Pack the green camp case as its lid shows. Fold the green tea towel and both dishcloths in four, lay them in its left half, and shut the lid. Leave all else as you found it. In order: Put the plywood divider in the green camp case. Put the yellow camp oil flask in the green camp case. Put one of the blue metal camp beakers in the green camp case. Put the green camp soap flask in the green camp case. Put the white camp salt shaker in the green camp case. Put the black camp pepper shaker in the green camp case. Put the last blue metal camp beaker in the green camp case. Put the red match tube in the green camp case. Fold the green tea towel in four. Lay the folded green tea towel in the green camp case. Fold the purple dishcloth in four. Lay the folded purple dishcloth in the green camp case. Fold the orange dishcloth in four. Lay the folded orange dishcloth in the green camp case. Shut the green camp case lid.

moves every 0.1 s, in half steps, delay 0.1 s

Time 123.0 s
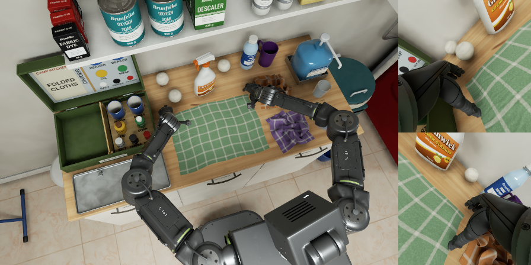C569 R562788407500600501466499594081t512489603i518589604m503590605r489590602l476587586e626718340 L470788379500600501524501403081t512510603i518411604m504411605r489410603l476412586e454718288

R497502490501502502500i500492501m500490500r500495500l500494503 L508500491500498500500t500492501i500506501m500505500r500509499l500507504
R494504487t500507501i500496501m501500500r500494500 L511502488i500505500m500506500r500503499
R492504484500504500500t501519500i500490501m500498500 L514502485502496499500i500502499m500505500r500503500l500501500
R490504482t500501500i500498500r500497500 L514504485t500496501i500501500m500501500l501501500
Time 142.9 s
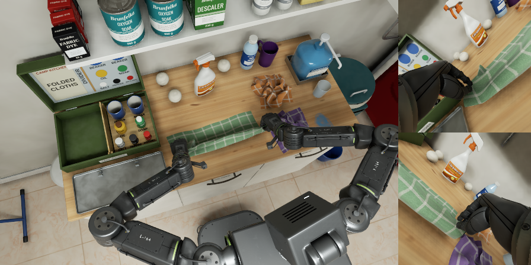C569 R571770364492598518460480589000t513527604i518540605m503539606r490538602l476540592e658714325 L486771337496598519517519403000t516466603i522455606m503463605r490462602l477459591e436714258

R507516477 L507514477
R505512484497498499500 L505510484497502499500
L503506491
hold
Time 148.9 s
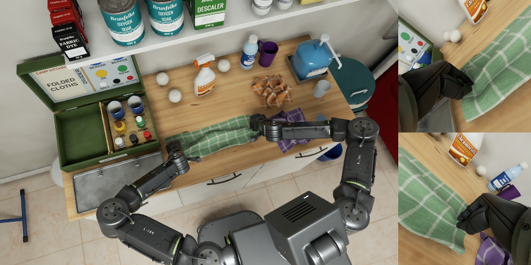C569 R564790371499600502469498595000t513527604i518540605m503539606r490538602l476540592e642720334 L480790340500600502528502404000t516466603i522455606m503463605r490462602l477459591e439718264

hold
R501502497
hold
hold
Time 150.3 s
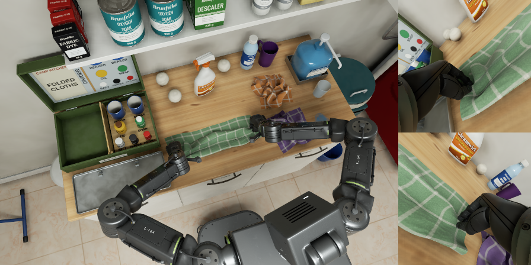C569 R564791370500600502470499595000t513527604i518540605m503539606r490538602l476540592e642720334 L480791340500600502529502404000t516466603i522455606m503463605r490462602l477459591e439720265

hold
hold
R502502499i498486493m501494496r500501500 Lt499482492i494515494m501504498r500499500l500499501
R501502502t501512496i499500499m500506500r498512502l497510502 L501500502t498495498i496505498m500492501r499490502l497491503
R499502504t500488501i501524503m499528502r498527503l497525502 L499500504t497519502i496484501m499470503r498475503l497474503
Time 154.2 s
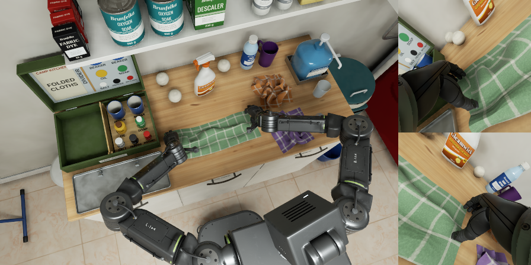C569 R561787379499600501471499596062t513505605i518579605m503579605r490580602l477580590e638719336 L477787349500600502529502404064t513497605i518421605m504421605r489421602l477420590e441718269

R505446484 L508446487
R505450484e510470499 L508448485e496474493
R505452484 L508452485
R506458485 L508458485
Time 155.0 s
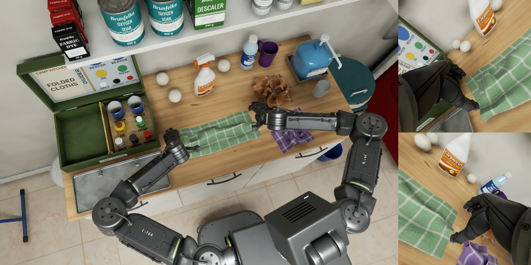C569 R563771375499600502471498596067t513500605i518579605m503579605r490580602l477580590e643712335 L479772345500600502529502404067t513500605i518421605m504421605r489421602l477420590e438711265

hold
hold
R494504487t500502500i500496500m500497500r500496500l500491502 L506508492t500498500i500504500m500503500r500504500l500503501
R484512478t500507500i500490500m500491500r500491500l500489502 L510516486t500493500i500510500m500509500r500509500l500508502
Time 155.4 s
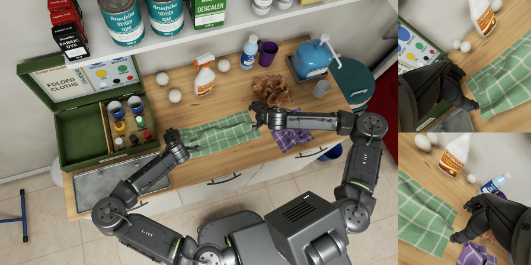C569 R563771375499600502471498596066t513500605i518579605m503579605r490579602l477580590e643711335 L479771345500600502529502404067t513500605i518421605m504421605r489421602l477420590e438711265

R474520464t500510500i500487500m500488500r500487500 L514528479t500490500i500513500m500512500r500512500l500510502
R469526456t500510500i500489500m500488500r500489500l500494500 L517534474t500490500i500507500m500512500r500511500
R465528451499498498500t500508500i500495500m500495500r500495500 L518540471498498501500t500491500i500505500m500505500r500505500l500505500
R465532451t500502500i500497500m500496500r500497500 L518544471t500498500i500503500m500503500r500503500l500504500
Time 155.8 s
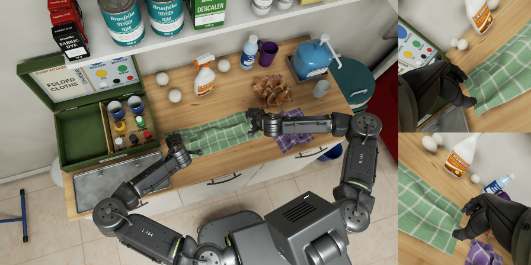C569 R558775369499600502471498596043t513510605i518566605m503566605r490566602l477568592e640714336 L482776342500600502529502404044t513490605i518433605m504434605r489434602l477430592e438713265

R465534452t500503500i500499500 L517546475t500497500
R470540455t500504499i500496500m500497500r500499500e463524510 L514546479t500498499i500502500m500502500e504518505
R476546459t500501500i500499500m500499500e467526509 L510542484t500489498i500505499m500504499e506514506
R482550466t500501500i500501500m500501500e472526505 L506536487t500499500i500501500m499500500
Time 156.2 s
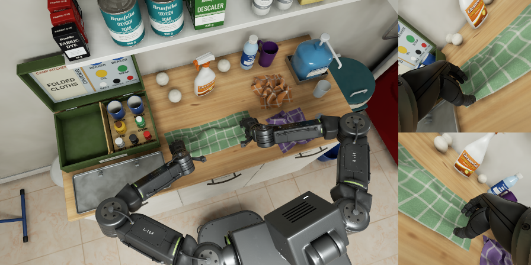C569 R552781361500600501470499595036t513515605i518563605m503563605r490565602l477566591e634718338 L484784338499600501530501405037t513485604i518436605m504436605r489435602l477433592e439717265

R490544476i500502500m500501500 L504530492i500499500
R498532486 L503522495
R500522494 L503516497
R501516496 L501512497
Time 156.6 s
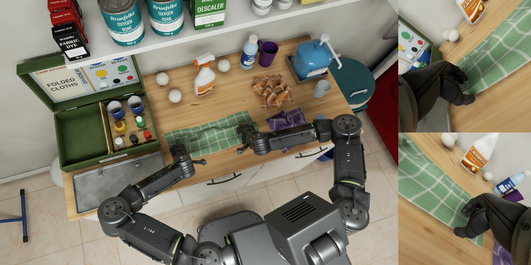C569 R551789357500600501470499595037t513515605i518564605m503564605r490565602l477566591e631722338 L485789337500600501530501405036t513485605i518436605m503436605r489435602l477433592e439719266

R501514497 L501510497
R501510497 L502508499
L502504499
hold
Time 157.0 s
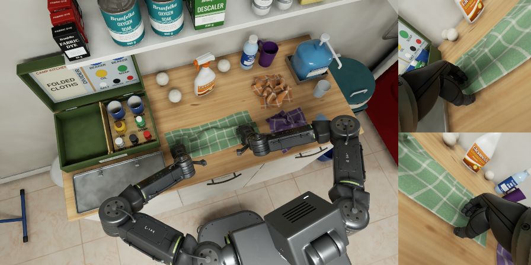C569 R550791357500600501470499595037t513515605i518564605m503564605r490565602l477566591e630724338 L485791337500600501530501405037t513485605i518436605m503436605r489435602l477433592e439720266

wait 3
R502500499
R502504499 L501502497
R502506499 L501506497
R501508497 L501508497
R501508497 L502508499
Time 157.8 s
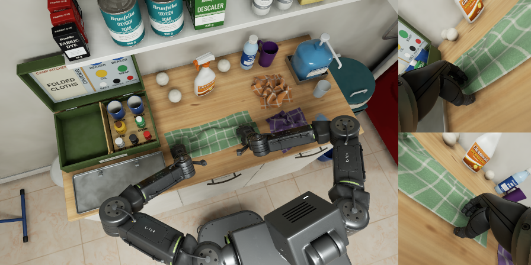C569 R551792357500600501470499595037t513515605i518564605m503564605r490565602l477566591e630724338 L485792337500600501530501405037t513485605i518436605m503436605r489435602l477433592e440721266

R501508497 L501508497m501500500
R501508497 L501508497
R500510500 L501506497500500500500
R500508500i500499500
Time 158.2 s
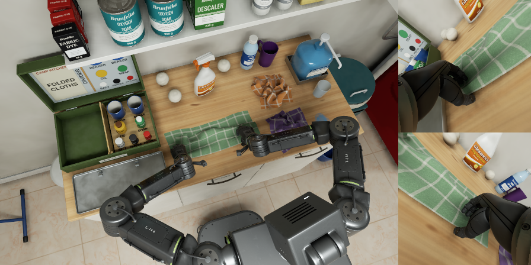C569 R551793357500600502470498595037t513515605i517565605m503564605r490565602l477566591e630725338 L485793337499600501530502405037t513485605i518436605m503436605r489435602l477433592e440721266

Li500500501
Lt500501500
R501506497 Lm500500501
hold
Rt500500499
hold
Rm501500501
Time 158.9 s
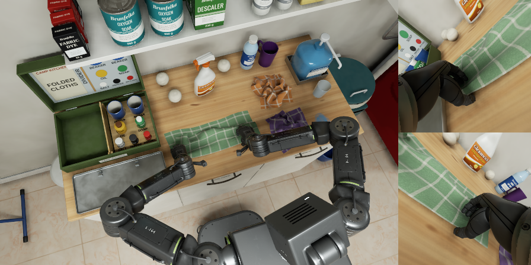C569 R550793357499600502470498595037t513514604i517564605m503564605r490565602l477566591e630725338 L485793337499600502530502405037t513485605i517437606m503436605r489435602l477433592e440721266

Rt500504500i500495500m500495500r500495500l500494500 Lt500495500i500506500m500505501r500505500l500504500
Lm500505500
Rm500495500r500495500l500494500 Lt500495500i500507500m500505500r500505500l500504500
Rt500503500i500495500m500495500r500495500l500495500 L501508496t500495500i500507500m500505500r500505500l500504500
Rt500503500m500495500r500495500l500495500 Lt500495500i500507499m500505500r500505500l500505500
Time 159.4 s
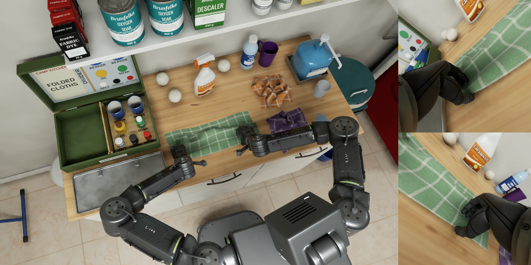C569 R550793357499600502470498595031t513518604i517562605m503560605r490560602l477561591e630725338 L485793337499600502530502405029t513481605i517440606m503440605r489440602l477437592e440721266

Rt500503500i500496500m500495500r500495500l500495500 L501508496t500495500i500508499m500505500r500505500l500505500
Rt500503500i500495500m500495500r500495500l500495500 L501506496t500495500i500508499m500505500r500505500l500505500
Rt500504500m500495500r500495500l500495500 Lt500495500i500502500m500505500r500505500l500506500
R501508497i500495500m500495500r500495500l500495500 Lt500493499m500505500r500505500l500506500
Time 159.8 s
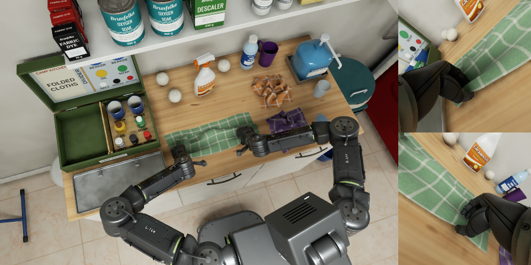C569 R550793357499600502470498595024t513521604i517558605m503556605r490554602l476554591e630725338 L485792337499600502530502405020t513478605i517445606m503445605r489446602l476443592e440721266

Rt500504500i500495500m500495500r500495500l501495500 L499508496t500492499m500505500r500505500l501506500
Rt500505500i500495500m500495500r500495500l501495500 L499508498t500492499m500505500r500505500l501506500
R503508497t500506500i500494500m500495500r500495500l500495500 Lt500497499m500506499r500505500l500506500
Rt500505500i501493500m501500500r500495500l500495500 Lt500498499r500506500l500506500
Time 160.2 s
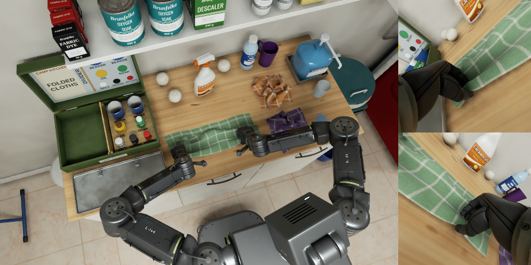C569 R550793357499600502470498595020t513521605i517555606m503552606r490548602l477548592e630725338 L485792337499600502530502405016t513475605i517445606m503449606r489453602l477451592e440721266

R502508499t500502499i501492499r500495500l500495500 L499506498t501492498i500505499m500501499r501500500l500500499
R502508499t500507498i500496498m500498499r500499500l501500500 L499506498t501487496i500507498m500500499l500498500
R501508497t500512497i500494498m500496499l500502500 Lt501484496i500508498m500500499r500498500
Rt501517496i499493497m500495498 L499508498l500499500
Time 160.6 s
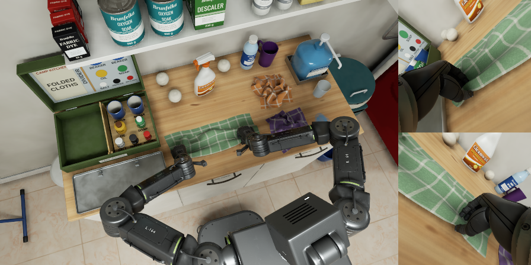C569 R550792357499600502470498595018t513521605i518550606m504552605r489543603l477543592e630725338 L485792337499600502530502405013t513474605i517445606m503452604r490455602l477454592e440721266

Rm500496499
hold
Ri500499500
hold
R502508499
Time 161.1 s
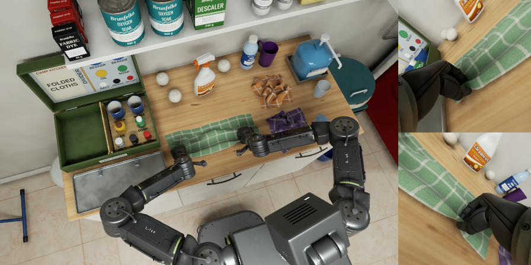C569 R550793357500600502470498595007t514528604i517545604m503550605r490544602l477545592e630725338 L485793337500600502530502405005t513468604i518449605m503452604r489455602l477453592e440721266

Rt500510497i500499500 Lm500501500
hold
Rm500496499
hold
Li500505499
hold
hold
Ll500501500
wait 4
R503494501t501516494i500496498m500495498 L498494501t501485494i499508497m501503499
R501478504500502500500t502523491i500492497m501493498 L497480503t502479491i499512496m501504499r500501500
R501460508r499500500 L496460508498502501500t502481491
R499446511r500499500l500499500 L497444509m500504498
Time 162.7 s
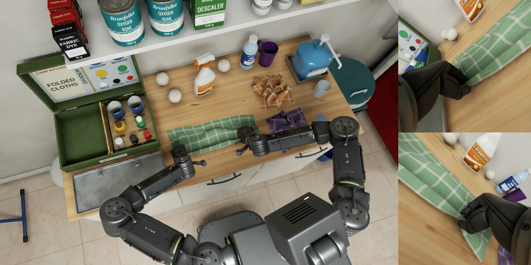C569 R550792358500600501470499595000t514532603i518545604m503546604r490544602l477545592e630724338 L485792337499600501530501405000t513465603i517451604m504453604r489455602l477454592e440721266

R498438513503498501500t501519492i499490496m500496499r500498500l500498500 L496438512503504501500i500510496m500505498
R495438518505496503500m500495499r500498500 L495438516505504503500t502481491l500501500
R495440523505496503500t501519491m500495498r500498500e501466504 L492440521507504502500r500501500
R494442525505496503500t501520491i499488496m500494498r500498500l501498500e501464504 L492440526507504502500i499511496
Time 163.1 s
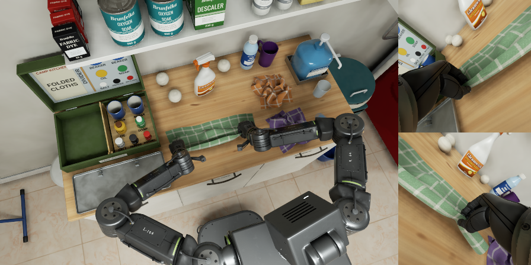C569 R550782360499600503470497595000t514534603i518546604m504545604r489543602l476544592e631720338 L484782340499600502528502404000t514464603i518451605m504453604r489455602l477454592e439717265

R494442527505496503500 L492442526505504503500
R494440525507496502500i498488495 L492442526505504503500
R494440525507496502500t501521490i497488495m500494498r500498500l500499500 L492442526507504502500e499472503
R494442525507496502500 L492442526507504502500
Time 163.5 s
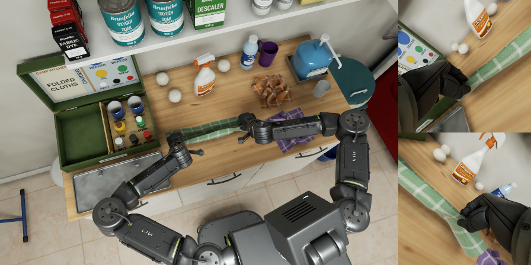C569 R548772365498600506468494594000t514533604i519545605m504544604r489541603l477542592e632714339 L482772345498600506526506404000t513464603i517451605m504453604r489456603l477455592e438712265

R494442527508496504500 L492442526507504502500
R494442527508496504500t502522490l500499500 L492442528509504501500
R494442527509496503500i501487494 L492444528509504501500
R494444527e496472501 L492444526509504501500e501490502
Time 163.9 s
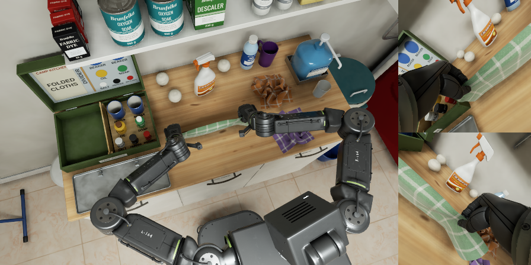C569 R547761370496599510465489593000t513533604i516545605m503544605r489539603l477541592e633710339 L480761350497599510523510403000t513464603i517451605m504453604r489456603l477455592e438708265

R494448525507498502500t502522490m501494497e496472501 L493448523507502502500e504480507
R495454523507498502500i496488495 L492454521507502502500
R495466516507498502500 L495464516
R497474511505498503500 L497472511504502501500
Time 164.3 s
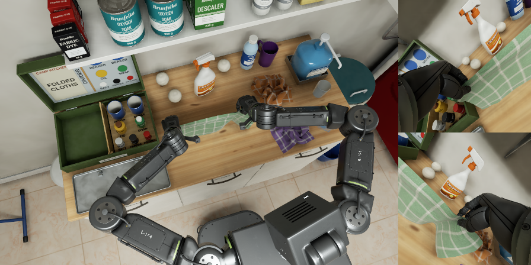C569 R546752375495599514464485592000t514533604i522543605m504544605r489539603l477541592e632705339 L479753355496599514521515403000t513464603i517451605m504453604r489456603l477455592e439705266

R500484506t502522490m500493497r500499500 L499484504
Ri495489495
R502496499l500499500
Rt502523490
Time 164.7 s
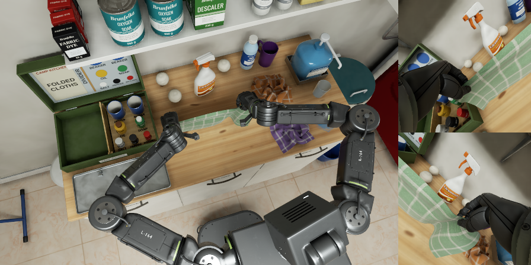C569 R545749377494598516463483591000t513533604i521543605m504544605r489539603l477541592e632704339 L478749356496599516520517404000t513464603i517451605m504453604r489456603l477455592e439704266

Ri497487495
Ri497487494
Rt503523489i497486494
Rm501492497
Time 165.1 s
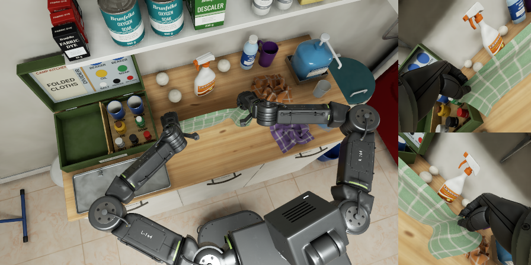C569 R545749377494598516463483591000t512533604i518545606m503544605r489538603l477540592e632704339 L478749356496599516520517404000t513464603i517451605m504453604r489456603l477455592e439704266

hold
Rm500492496 L499498498
Ri502485494
hold
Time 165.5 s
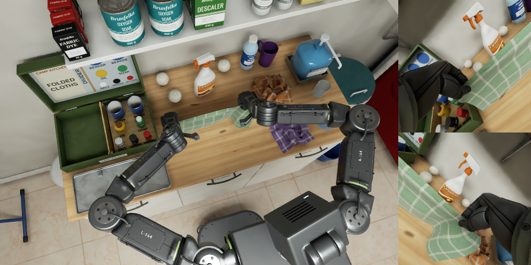C569 R545749377493598516463483591000t510533604i514545606m504544606r489538603l477540592e632704339 L478749356496599516520517404000t514464603i517451605m504453604r489456603l477455592e439704266

Rt505524489
Ri502484494m501492496
hold
hold
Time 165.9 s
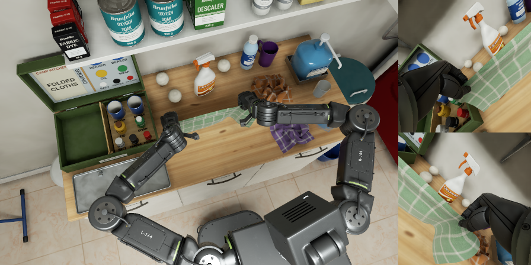C569 R545749377493598516463483591000t511533604i516545606m503544606r489538603l477540592e632704339 L478749356496599516520517404000t513464603i517451605m504453604r489456603l477455592e439704266

Rt503525489m501491496
hold
hold
Rt503526488i494486493m501490495
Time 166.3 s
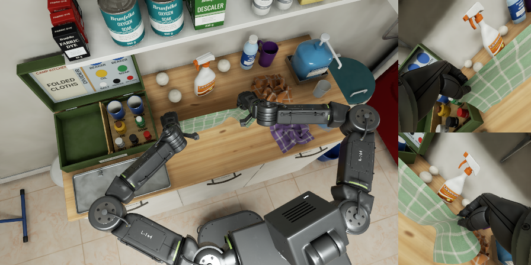C569 R545749377494598516463483591000t513534605i522543606m503544606r489538603l477540592e632704339 L478749356496599516520517404000t514464603i517451605m504453604r489456603l477455592e439704266

hold
Ri494485493
hold
hold
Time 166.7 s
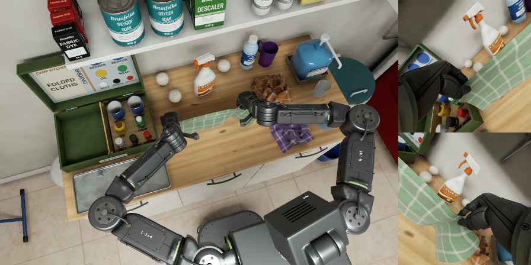C569 R545749377494598516463483591000t513534605i521544606m501543606r489538603l477540592e632704339 L478749356496599516520517404000t514464603i517451605m504453604r489456603l477455592e439704266

Ri495483493
hold
hold
hold
